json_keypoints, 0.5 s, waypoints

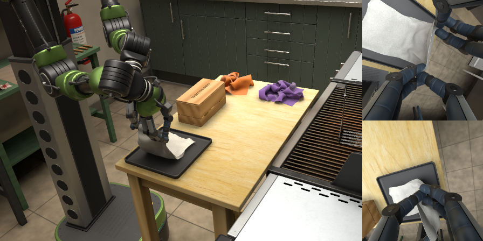R 595 -325 113, 14 8 -99, -32 -94 -12, 0, tips 0 -3 145, 12 3 147, -12 6 146. L 501 -311 126, 13 -29 -95, 20 -93 32, 0, tips 0 -3 141, 12 -2 148, -12 2 143. Base. Camera 1072 -1095 687, -41 76 -51, 90 41 -11
{"right": {"points": [578.4, -335.5, 231.5, 597.9, -316.1, 114.3, 591.5, -334.9, 111.8], "thumb": [0.0, -3.0, 145.5], "index": [11.5, 3.5, 146.7], "middle": [-11.5, 6.3, 146.2]}, "left": {"points": [485.3, -275.4, 239.8, 502.8, -320.1, 129.3, 498.8, -301.5, 123.0], "thumb": [0.0, -2.8, 140.7], "index": [11.5, -2.2, 147.6], "middle": [-11.5, 2.4, 142.9]}, "base": [0.0, 0.0, 0.000]}

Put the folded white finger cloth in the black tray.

{"right": {"points": [589.0, -231.4, 197.0, 603.1, -215.0, 78.5, 596.4, -233.7, 76.8], "thumb": [0.0, 30.1, 121.1], "index": [11.5, -22.9, 130.2], "middle": [-11.5, -19.3, 131.6]}, "left": {"points": [496.7, -169.0, 199.5, 510.4, -208.0, 86.4, 507.2, -188.9, 81.2], "thumb": [0.0, -25.5, 124.3], "index": [11.5, 26.0, 130.1], "middle": [-11.5, 19.7, 132.0]}, "base": [0.1, 0.1, 0.000]}
